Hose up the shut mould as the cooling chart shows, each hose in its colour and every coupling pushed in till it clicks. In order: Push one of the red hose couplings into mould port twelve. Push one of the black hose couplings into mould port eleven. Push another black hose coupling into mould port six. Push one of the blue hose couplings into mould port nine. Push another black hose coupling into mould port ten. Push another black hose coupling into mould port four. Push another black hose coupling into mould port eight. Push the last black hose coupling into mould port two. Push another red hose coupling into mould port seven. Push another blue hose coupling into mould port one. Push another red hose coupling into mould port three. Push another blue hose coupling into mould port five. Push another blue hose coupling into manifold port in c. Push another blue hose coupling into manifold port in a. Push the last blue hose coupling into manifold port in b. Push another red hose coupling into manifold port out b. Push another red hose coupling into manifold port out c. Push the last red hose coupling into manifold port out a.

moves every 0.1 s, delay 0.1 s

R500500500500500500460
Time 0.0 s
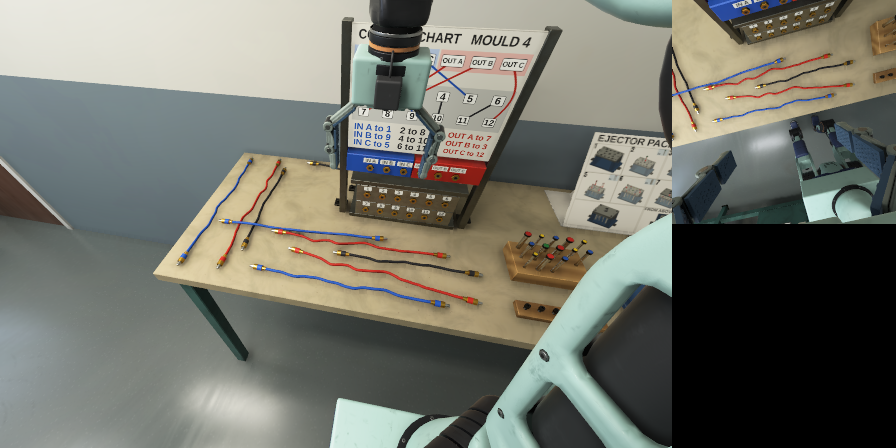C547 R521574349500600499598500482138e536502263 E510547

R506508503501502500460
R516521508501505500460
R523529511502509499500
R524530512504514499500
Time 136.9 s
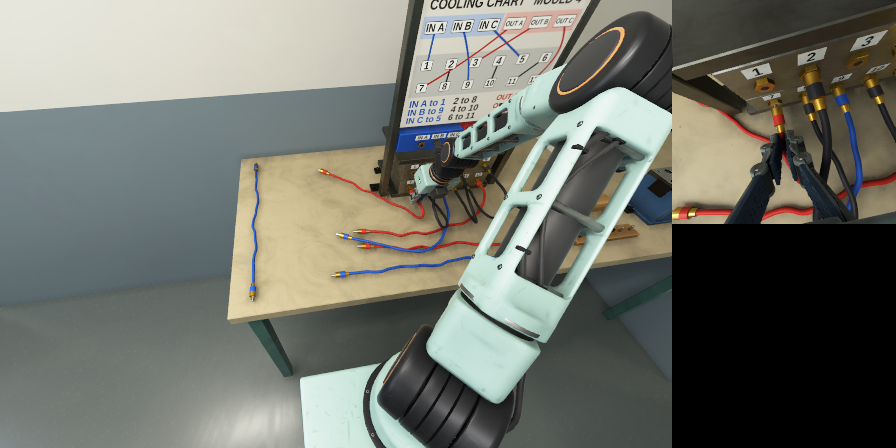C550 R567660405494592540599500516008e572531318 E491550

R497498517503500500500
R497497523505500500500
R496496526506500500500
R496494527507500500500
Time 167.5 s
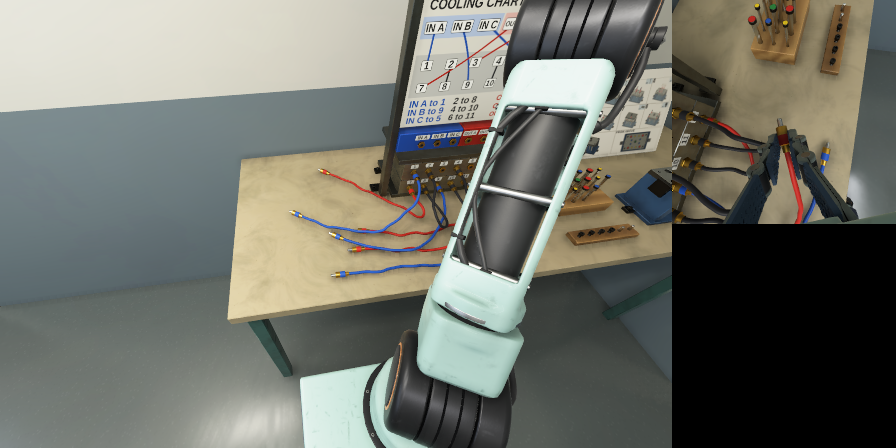C550 R629640381532591526563500422015e554523318 E491550

R477490512500481501500
R476492512500481500500
R475494512500481500500
R476495512500482501500
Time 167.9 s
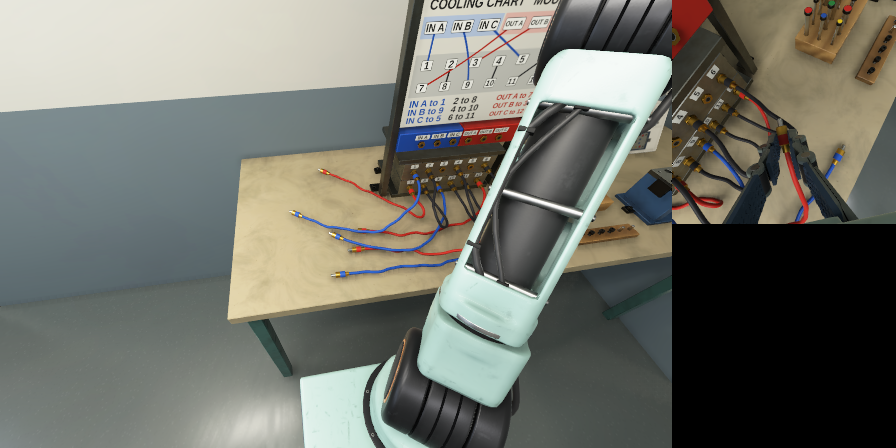C550 R619636386523591534583499444015e556518311 E491550

R476497512500482501500
R475498513500481500500
R475499513500481500500
R476501513501481501500
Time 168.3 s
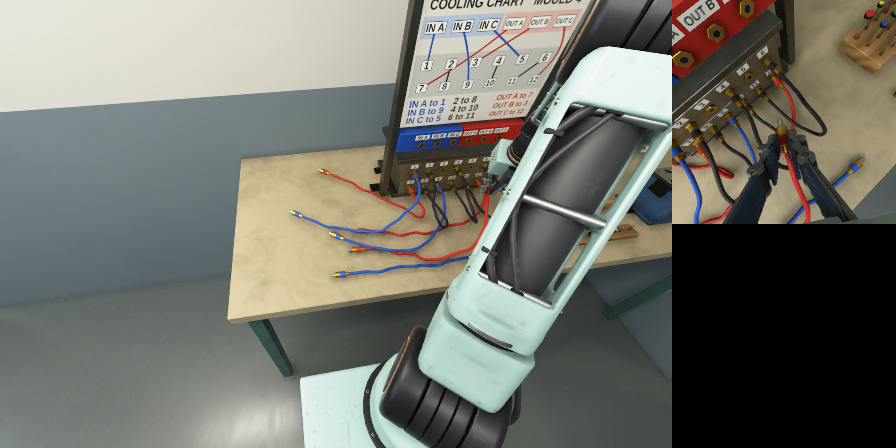C550 R608635392513591539595500470015e559517307 E491550

R476503514500481501500
R477504515500481500500
R477505517500481500500
R478509522500483500500
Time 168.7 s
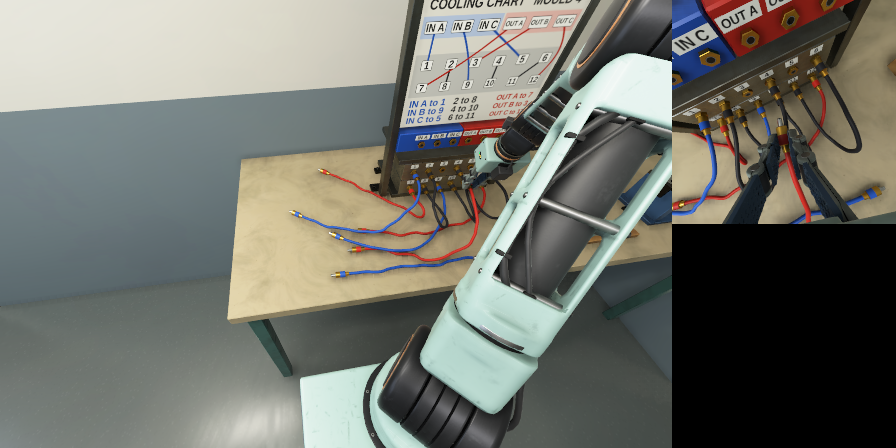C550 R598636398501591540600500498015e564519307 E491550

R480514527500486500500
R485516527501491500500
R493513521
R498507512
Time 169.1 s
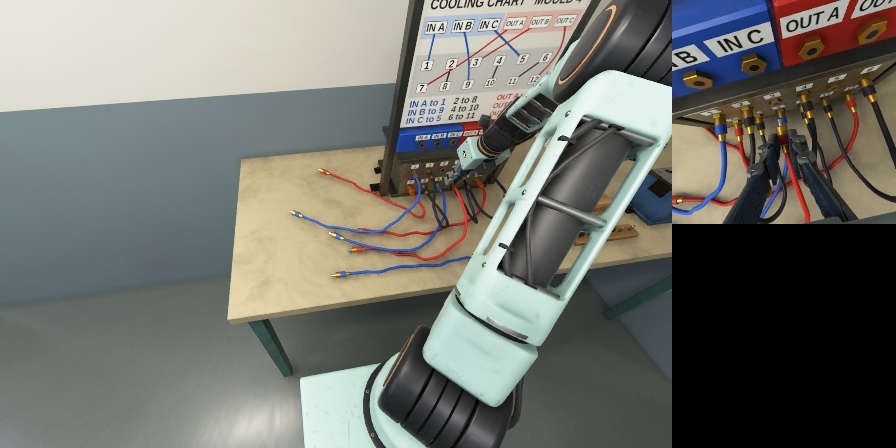C550 R591642409494591540599500516015e567525314 E491550

hold
hold
hold
hold
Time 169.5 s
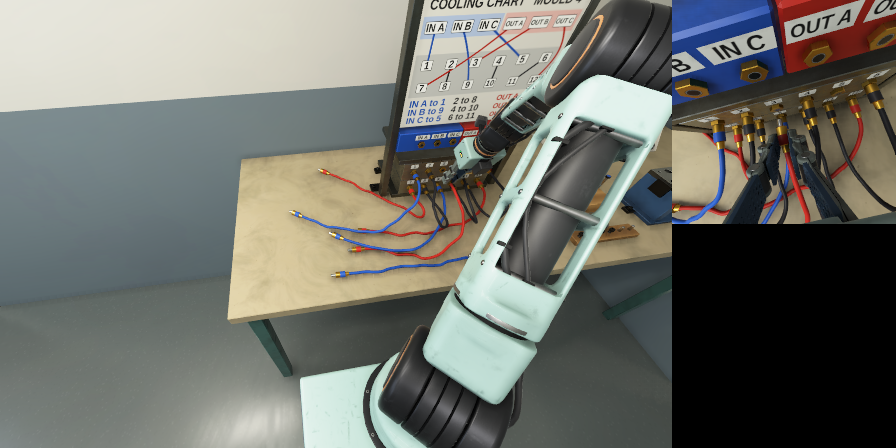C550 R590643411494591541599500516015e568527316 E491550

R499499504499500500500
R499499507499499500500
R499500508
R499500508
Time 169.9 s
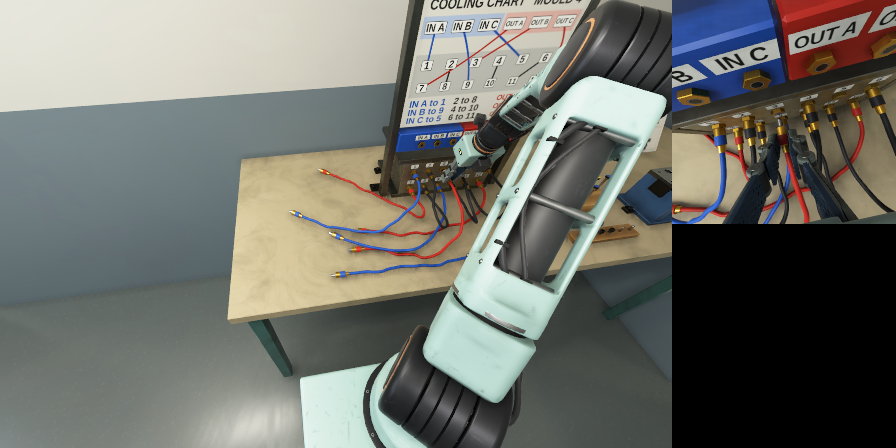C550 R590643413493592540599500517015e567528318 E491550

R498499510501500500500
R498499512502500500500
R498498514
R497498518504500499500
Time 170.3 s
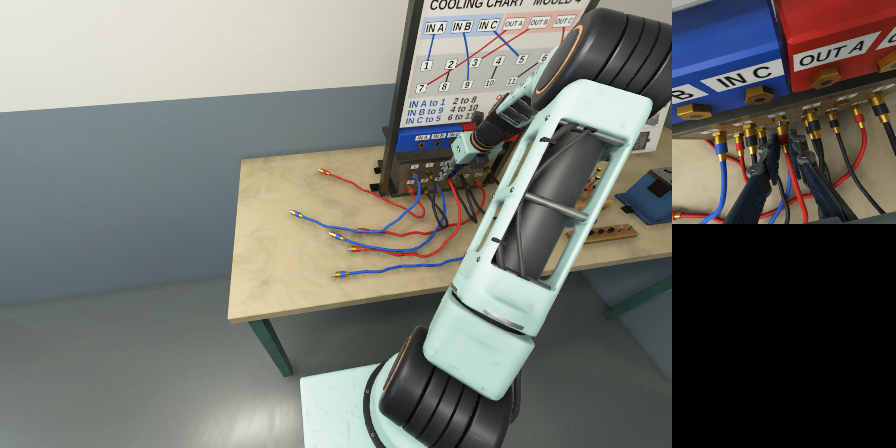C550 R590643416493591540599500517015e567530320 E491550

R497498519
R497497523505501499500
R497497524
R497497524506500499500
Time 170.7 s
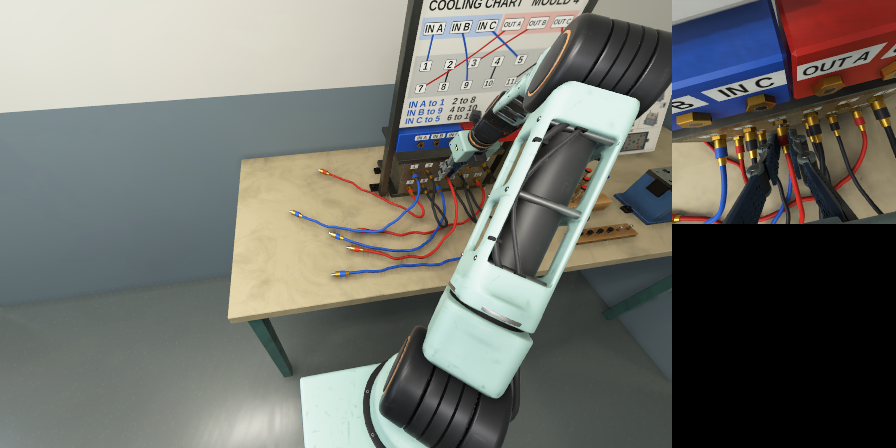C550 R589643419494592539599499517015e566531323 E491550

R497497520506500500500
R498497519
R498497514504500500500
R499498508502500500500
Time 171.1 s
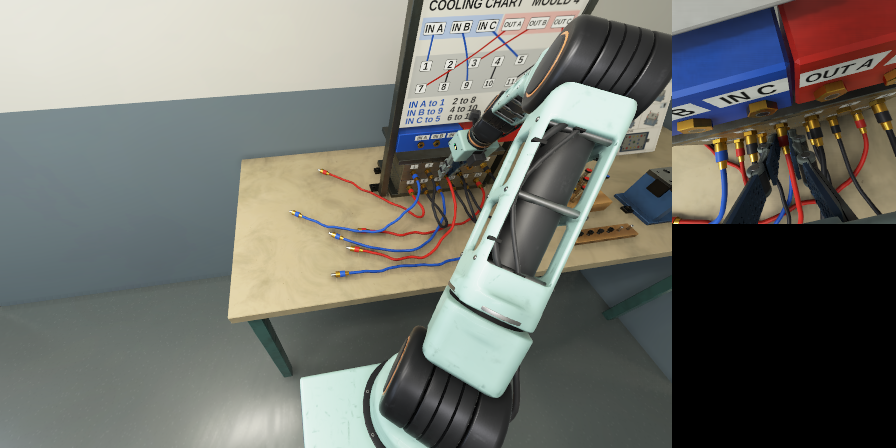C550 R589643419494592540599499517015e566532323 E491550

R499499503501500500500
R500500499500500501500
R500500498
hold
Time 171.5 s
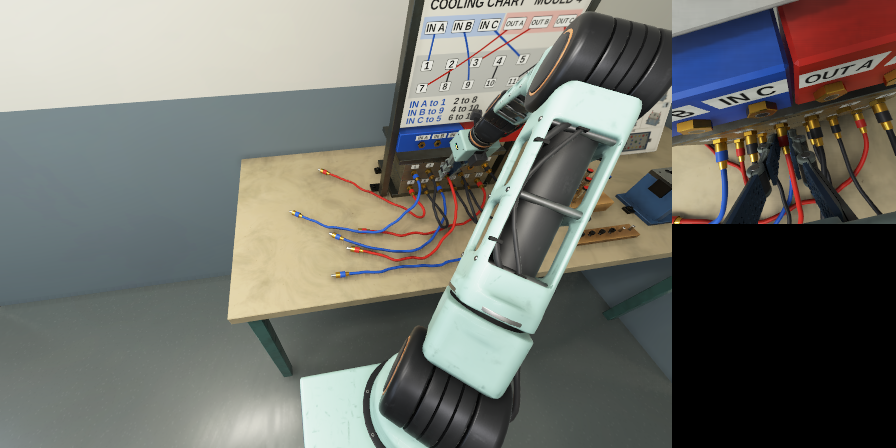C550 R589643418493592539599500516015e566531321 E491550

hold
R500500498499500500510
hold
hold
hold
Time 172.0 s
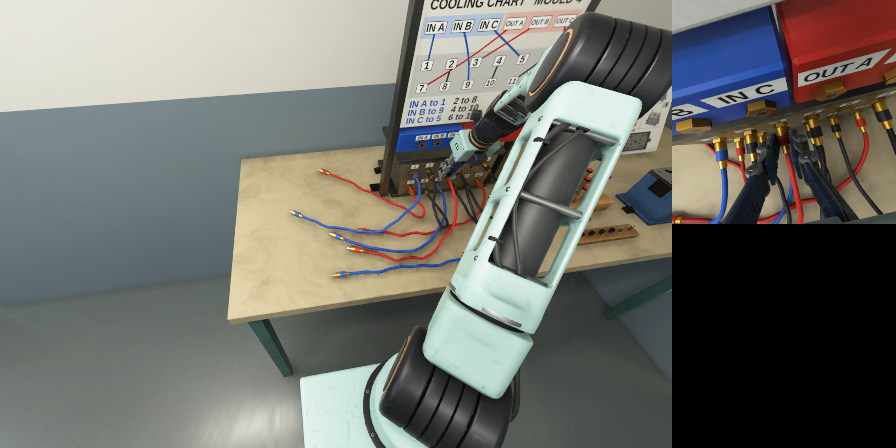C550 R589643417493592539599500516022e566531321 E491550

R502494493e497493495
R505483482e496484485
R511478473500504500500
R519483470500510500500
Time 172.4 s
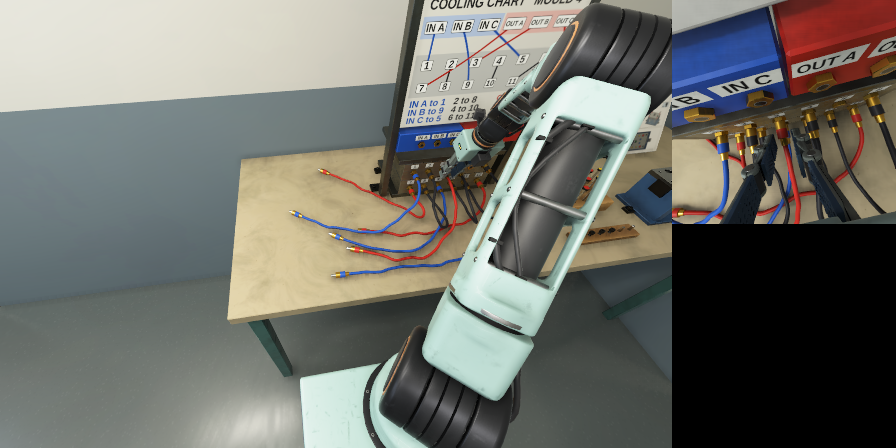C550 R590639414493592539599500516025e565528318 E491550

R524491473500515500500
R522498479500518500500
R521501483500519500505
R520503484500519500500
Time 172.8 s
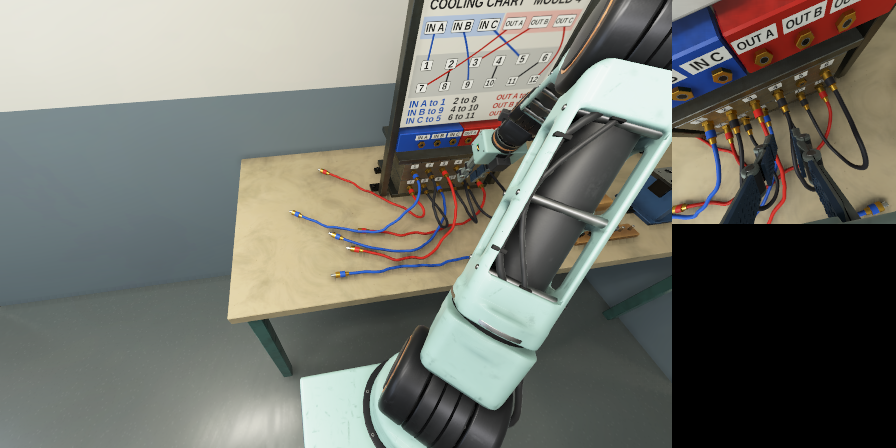C550 R599634402502592540600500496025e563521311 E491550

R521503484500519500500
R520504484500519500500
R520505484500519500500
R519506483500519500500
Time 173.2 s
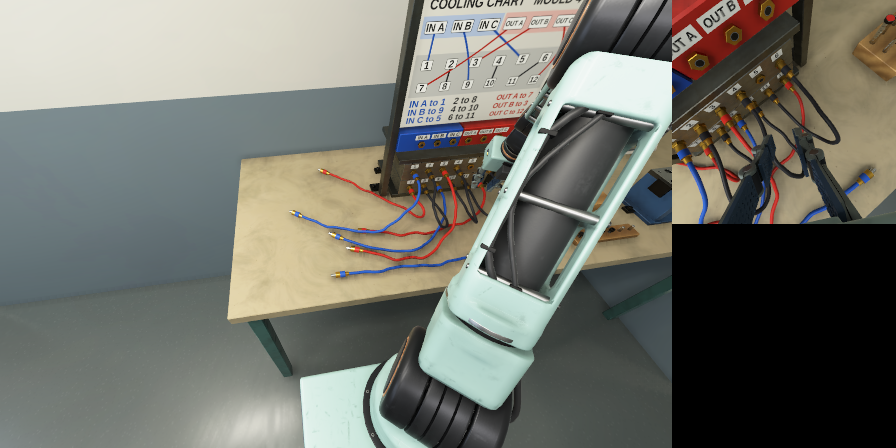C550 R608636395513591539595500467030e559519310 E491550

R519506482500519499500
R518506481500519499500
R517506481500519500500
R516507480500519500500
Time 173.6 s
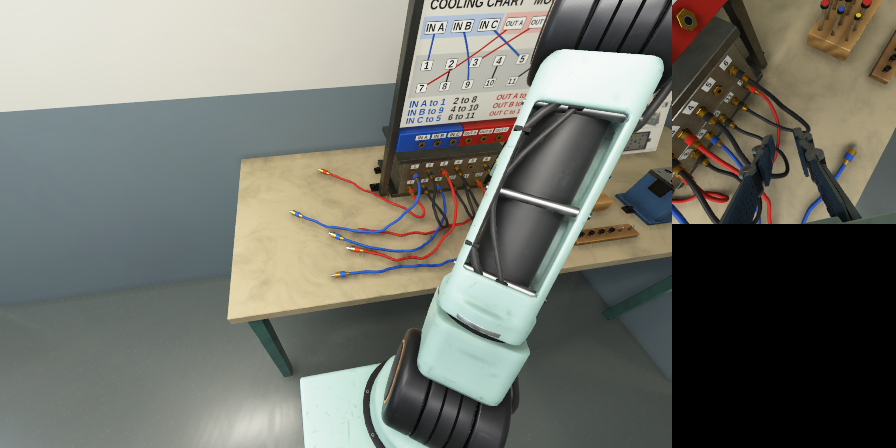C550 R617638387524591534581500442030e555519313 E491550

R515507480500518499500
R513508479500518499500
R512509478500519500500
R511509478500519500500
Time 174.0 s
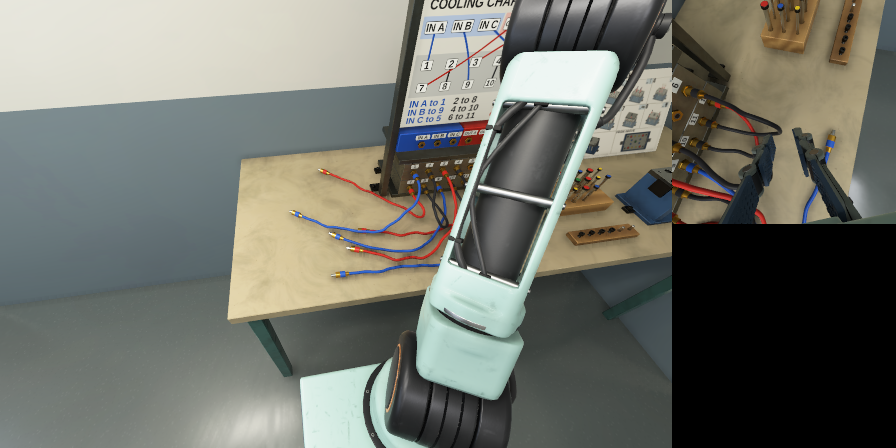C550 R623641378533591526562500421030e550520316 E491550

R509509477500519499500
R508510477500519499500
R508512477499519500500
R508515477499519500500
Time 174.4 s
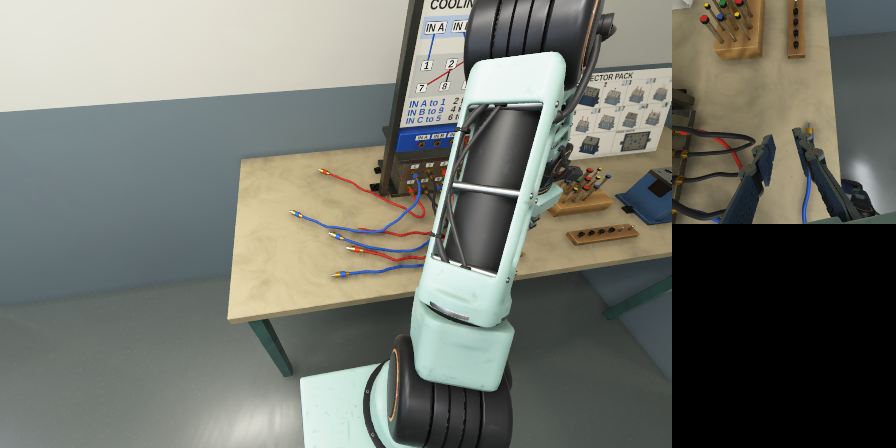C550 R627645368539591516536501407030e545523322 E491550

R507519481500516499500
R504524486500511499500
R503521492500506500500
R501510496
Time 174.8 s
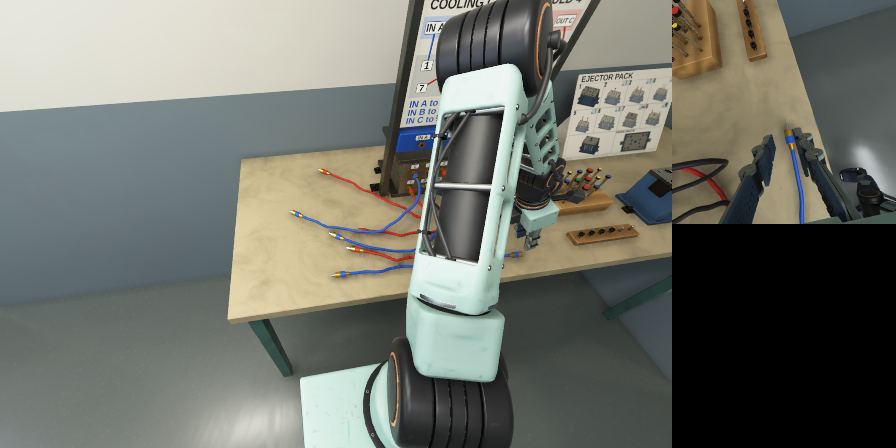C550 R630654360542590506513501401030e543530329 E491550

R500501499
hold
hold
R500514502499500501500
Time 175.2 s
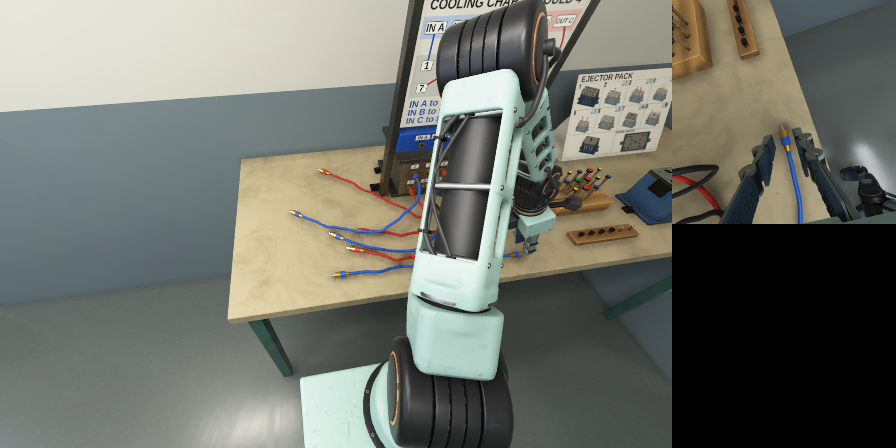C550 R630656359542591506512501401030e544531330 E491550

R499526503499499501500
R500527503500499501500
R500519501
R500510499
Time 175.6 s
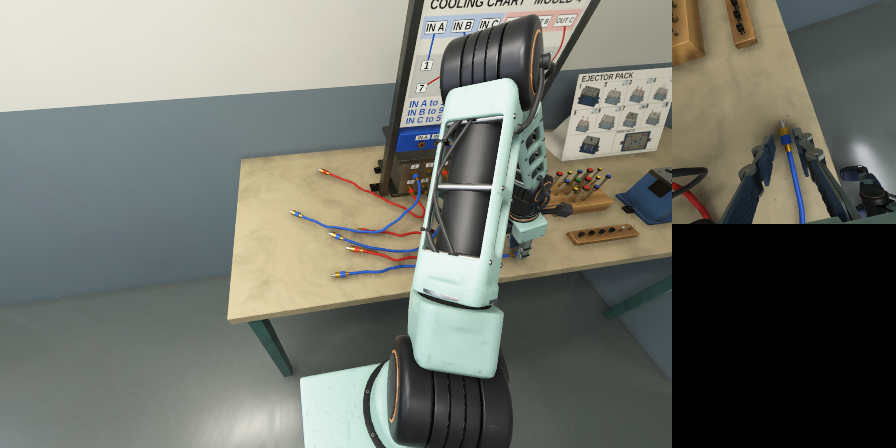C550 R630665360541591505512500401030e547536333 E491550

hold
hold
R500500500500500500470
hold
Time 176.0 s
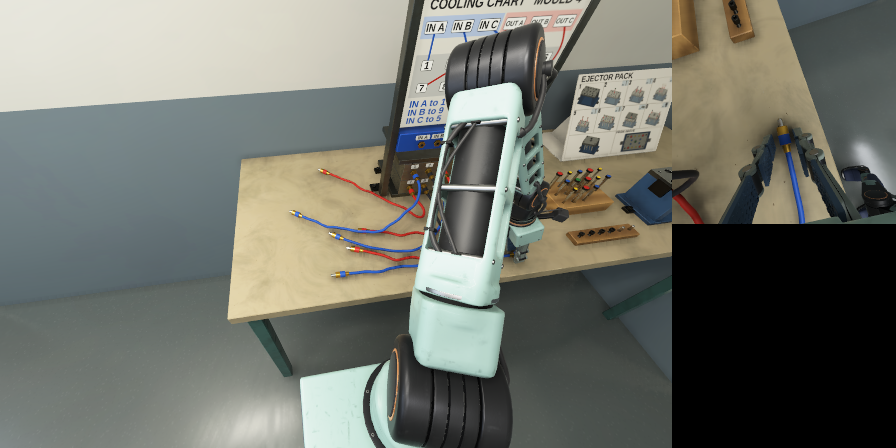C550 R630667360541591505512500401030e548537333 E491550

hold
hold
hold
hold
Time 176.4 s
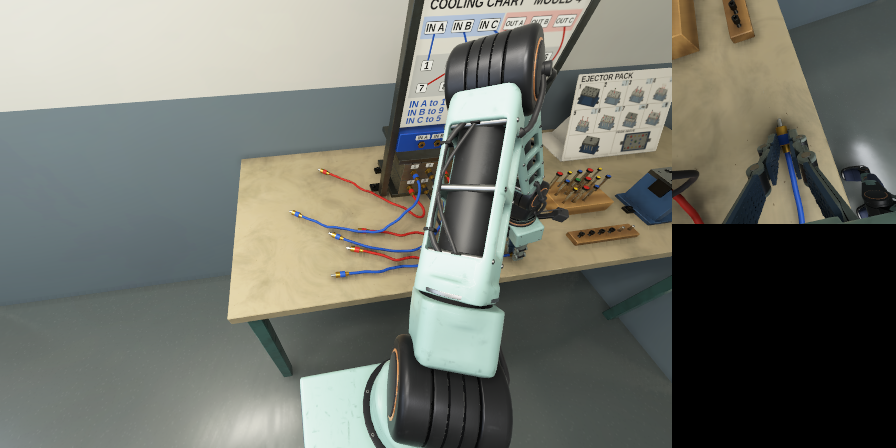C550 R630667360541591505512500401015e548537333 E491550

hold
hold
hold
hold
R499483500
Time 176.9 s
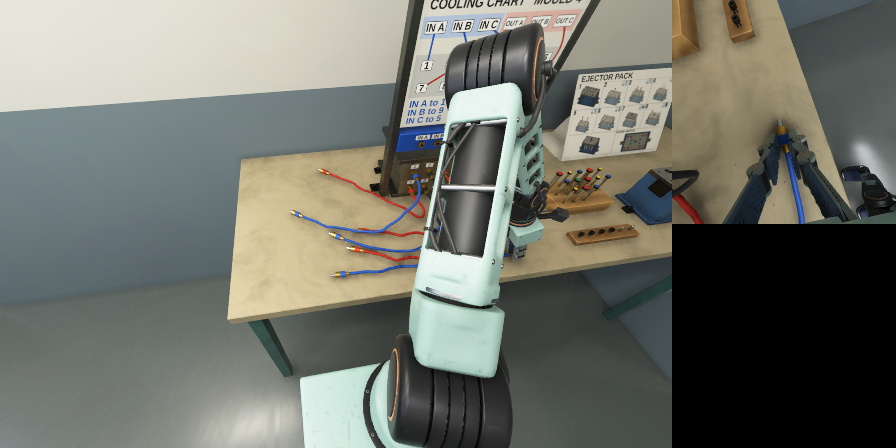C550 R630667360541591505512500401015e548537333 E491550

R498465500500499500500
R494452499500497500500
R490449498500495500500
R486448498499491500500
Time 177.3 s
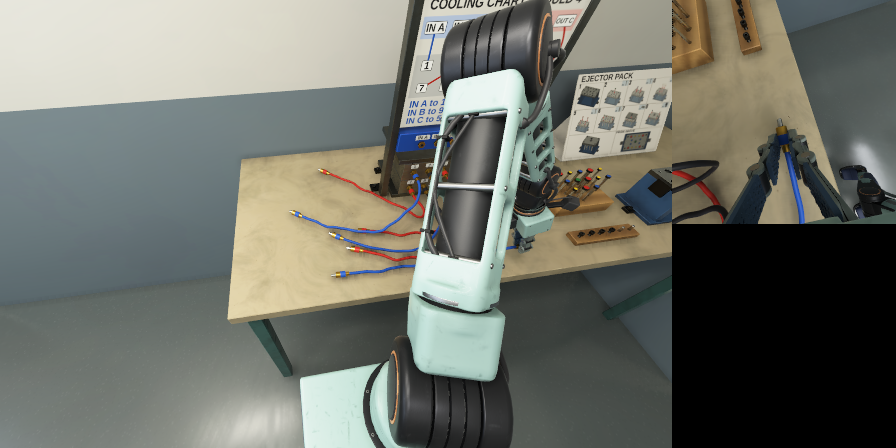C550 R629654360541591507515501401015e544529328 E491550

R484448497499488500500
R483449497499486500500
R482448497500484500500
R481448497500484500500
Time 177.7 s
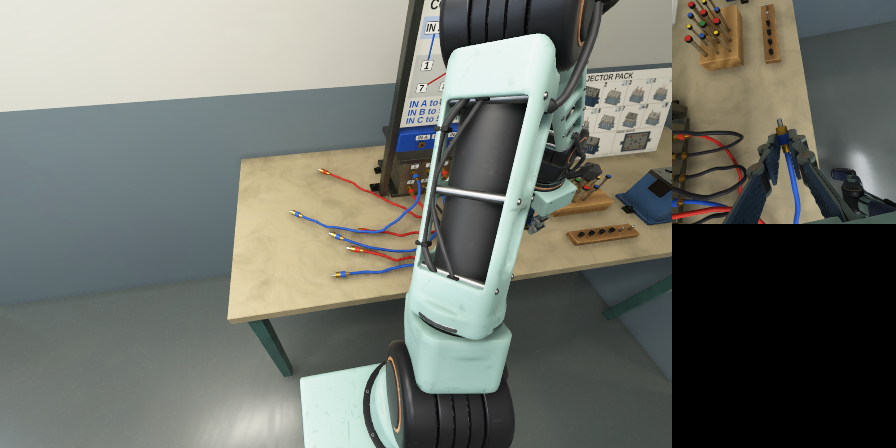C550 R622632359539591513531500405015e536514311 E491550

R480449497499484501500
R480450498499485500500
R481449498500485500500
R481449498500484500500
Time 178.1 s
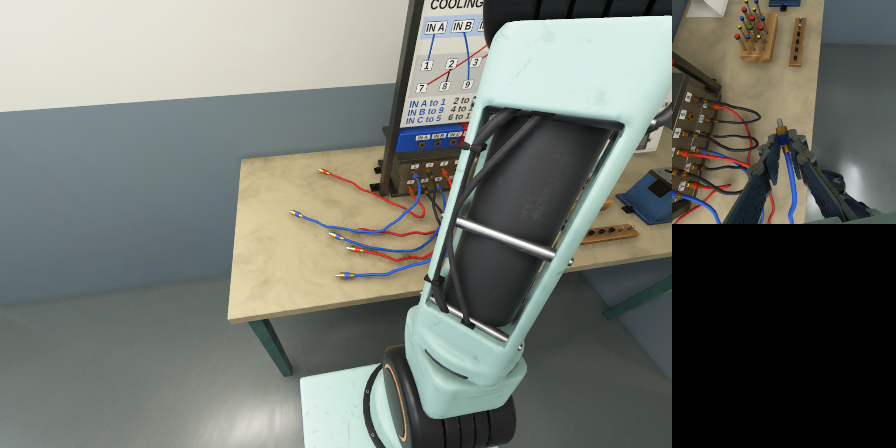C550 R613609357535591522553500415015e533503288 E491550

R481448499499484500500
R481448503499484500500
R484451511500484500500
R491461526500484500500
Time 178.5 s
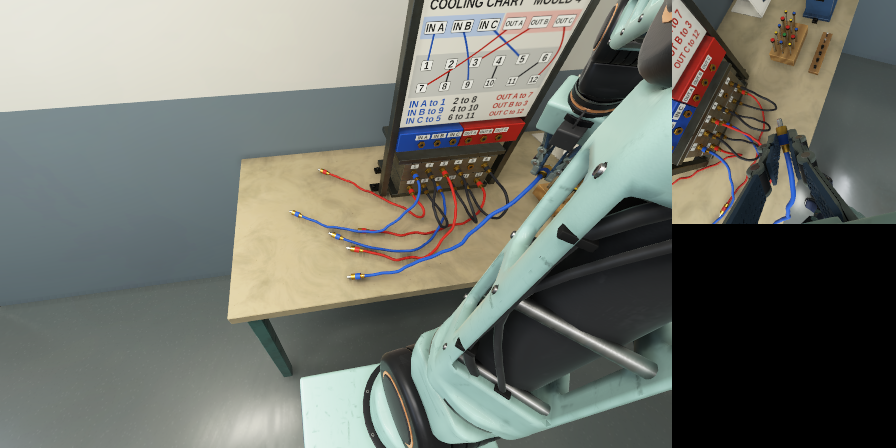C550 R605587357529591529572500430015e537500267 E491550

R499475541500484501500
R507494550499484500500
R513509552500484499500
R516524547501485499500
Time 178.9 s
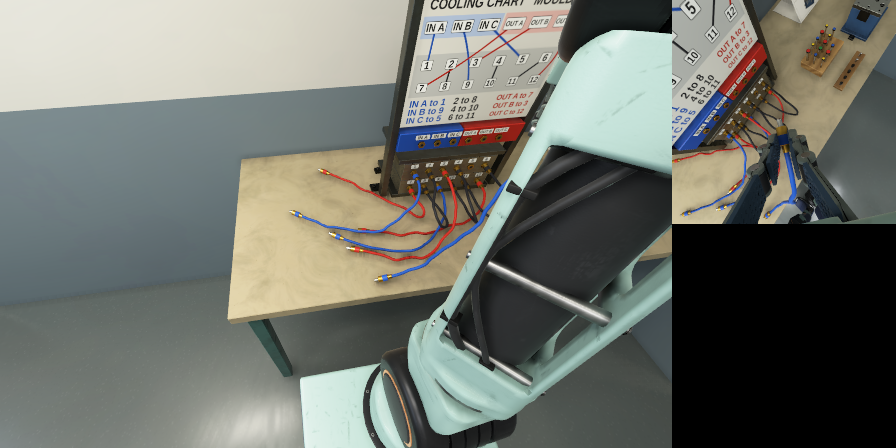C550 R604575372520592534586500450015e534502281 E491550

R515533540502485500500
R513541532502484500500
R510546526501484499500
R508551520501484499500e519519529
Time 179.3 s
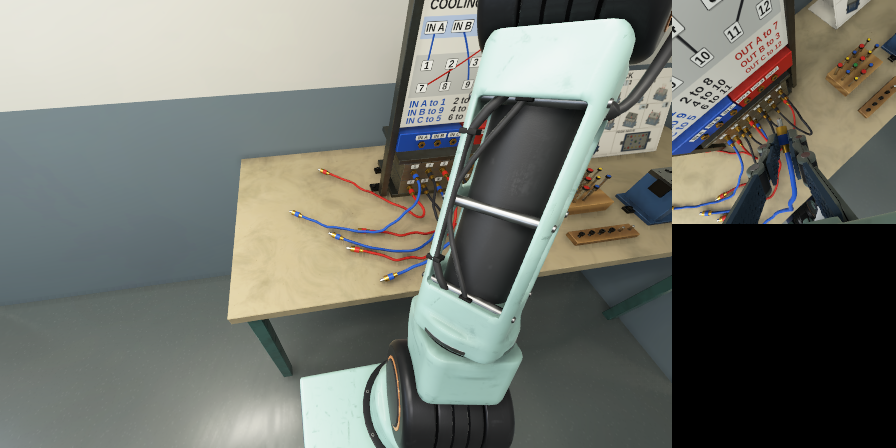C550 R610589390511592539596501471015e539510303 E491550

R507552516501485499500
R506554513500485500500
R506553513500485500500
R505553515500485500500
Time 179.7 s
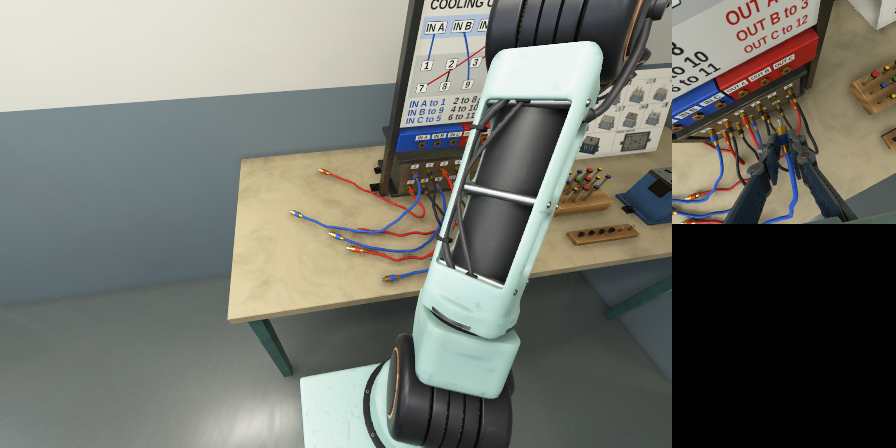C550 R613611398502591540600500495015e548519315 E491550

R504551518501487499500
R502547522501492499500
R499541526500495500500
R497530525
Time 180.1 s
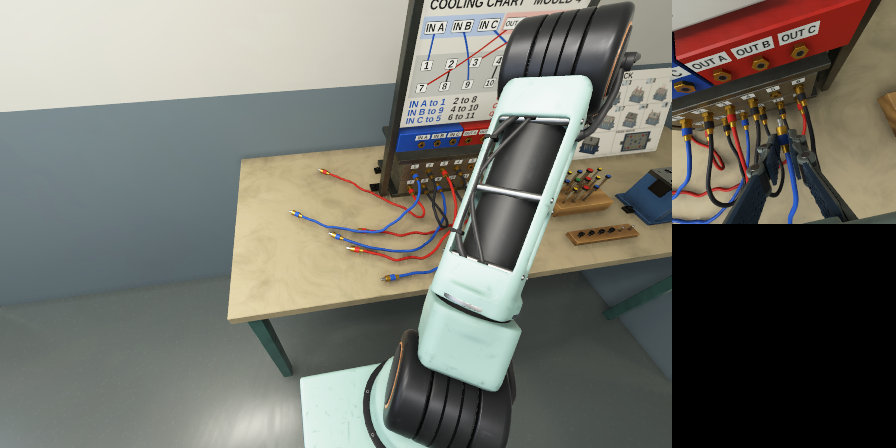C550 R615633406494591540599500514015e559531325 E491550

R497519521
R497508512
R499502504
hold
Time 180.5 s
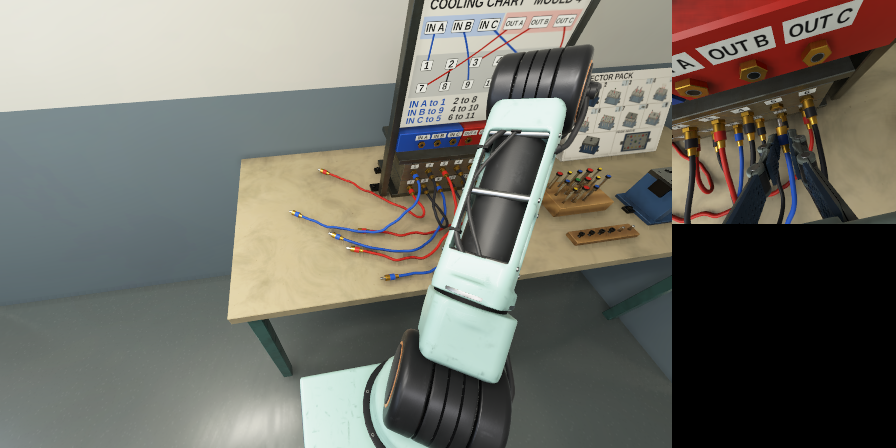C550 R614643414493592540599500516015e561540331 E491550

hold
hold
R500499504
R499499507
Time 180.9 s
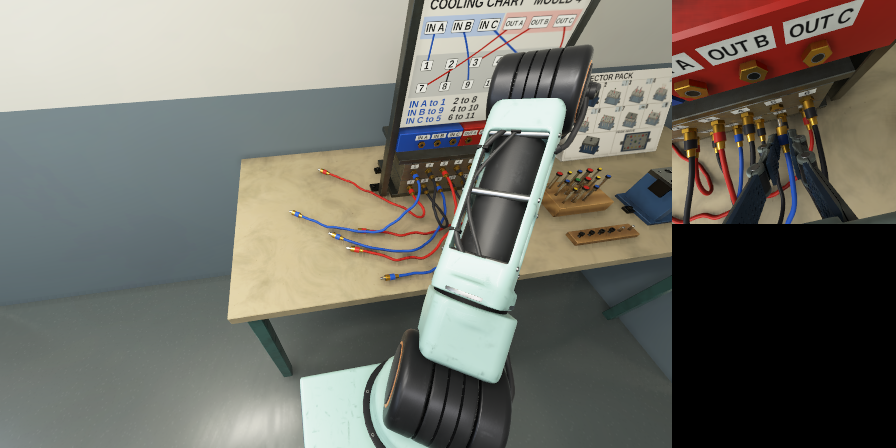C550 R614643414493591540599500516015e562540331 E491550

R499499509
R499499509e497506505
R498499510501499500500e497506505
R496500511502499500500
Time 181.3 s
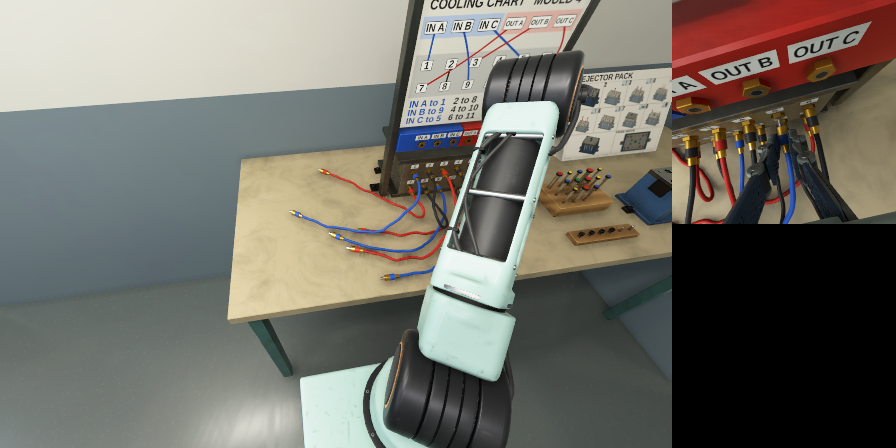C550 R614642418494591540599500516015e561543333 E491550

R496499513
R495499517503500499500
R494498519504500499500
R493498521505499500500
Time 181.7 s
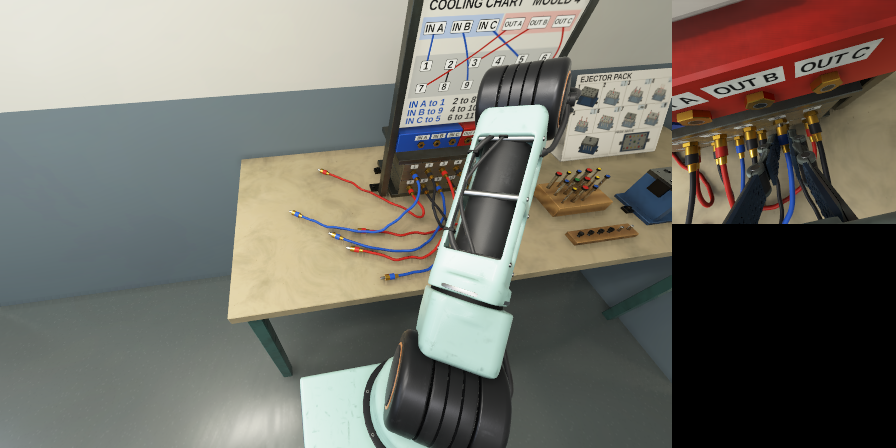C550 R613642421494591540599500516015e561545336 E491550

R493498519
R493498520
hold
hold
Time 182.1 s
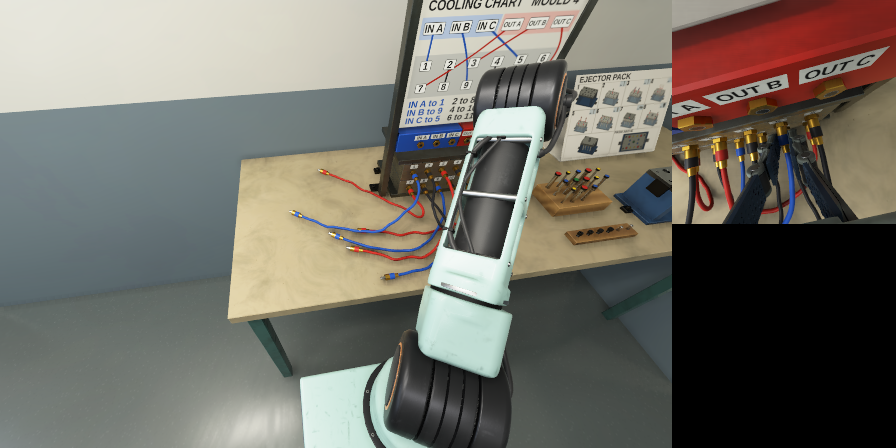C550 R613642423494591540599499516015e560546337 E491550

R495498514504500500500
R497499509502500500500
R499499504501500501500
R500500500500500501500
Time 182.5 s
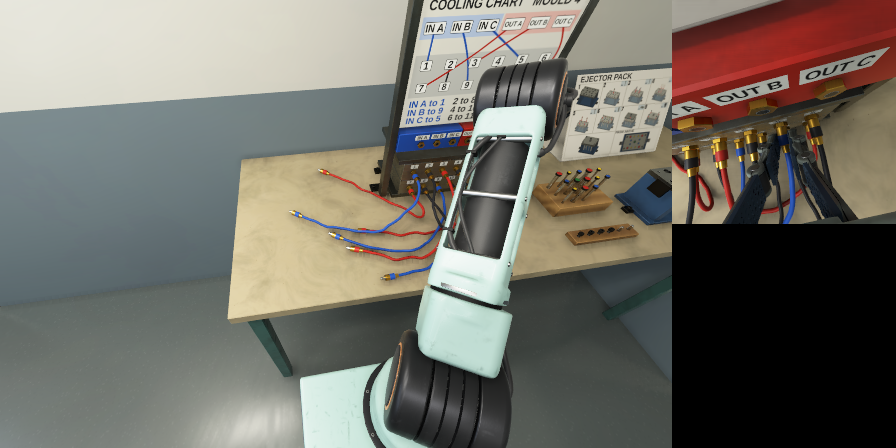C550 R613642422494591540599499516015e560545336 E491550

R500500499
R500500499
hold
hold
R500500499500500500510
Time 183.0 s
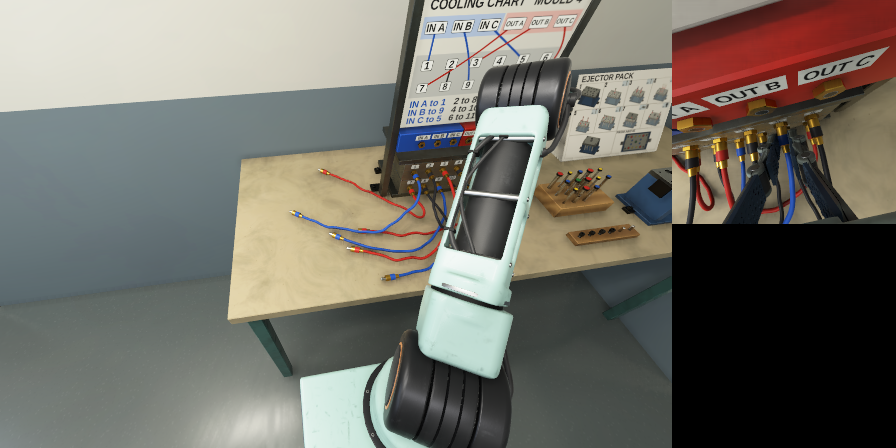C550 R613643421494591540599500516015e561545335 E491550

hold
hold
hold
R500494494
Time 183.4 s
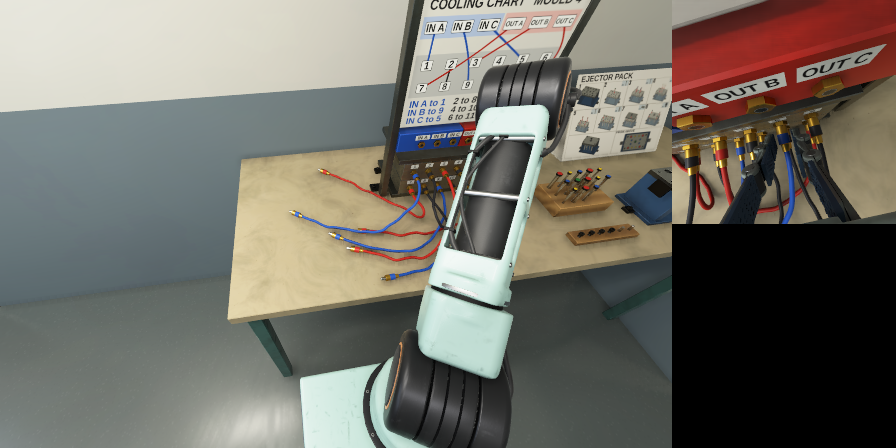C550 R613643421494591540599500516025e561545335 E491550

R501483483
R495476471500497500500
R484478463500493500500
R476484463500489500500
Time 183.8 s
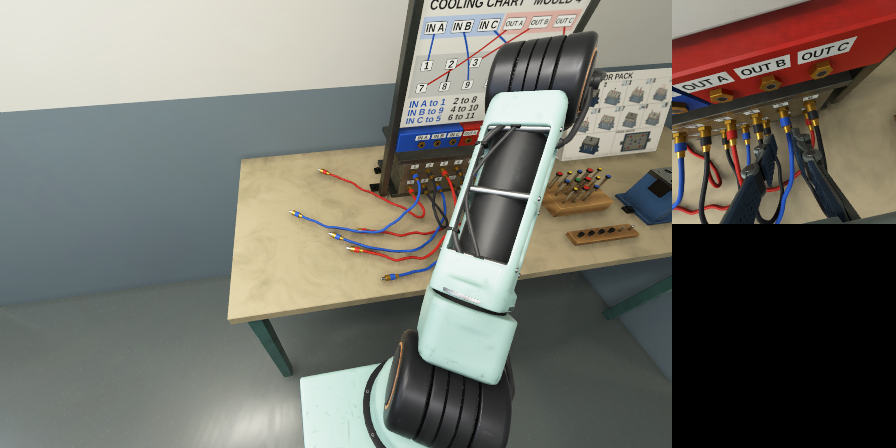C550 R612635412493591540598500519025e559537330 E491550

R473490467499484501500
R473495471499482501505e495483484
R473498473499481500500
R472499474499481500500
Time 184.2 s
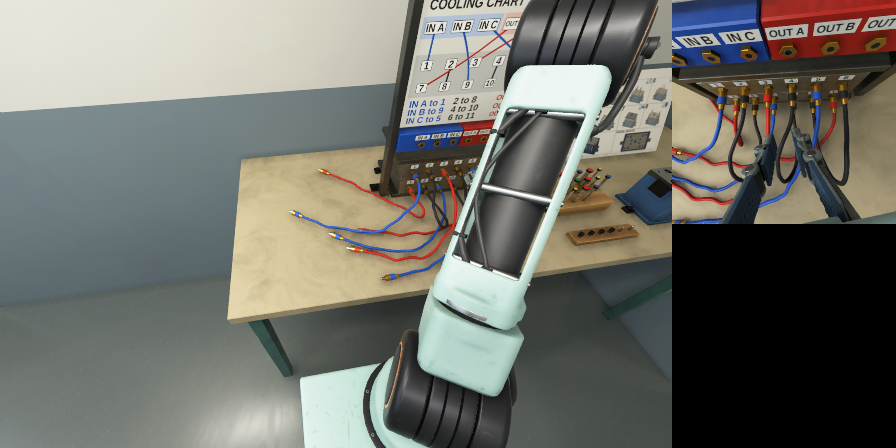C550 R600631398484591538591500541029e556525320 E491550

R473500474499481501500
R473501473500481501500
R473501474500482500500
R472502474500482500500
